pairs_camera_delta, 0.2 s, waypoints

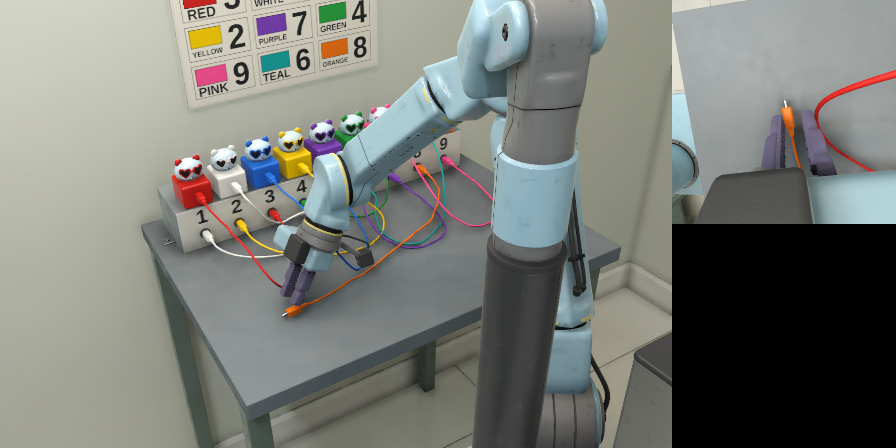R -62 110 1034, -36 91 22, -59 -40 70, 18. Base. Camera 666, -5 -85 -52

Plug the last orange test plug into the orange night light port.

position x=+3 y=+6 z=+2 rotation rx=+0.0 ry=+0.1 rz=+0.0 | base forward=+0 left=+0 turn_left=+0.0
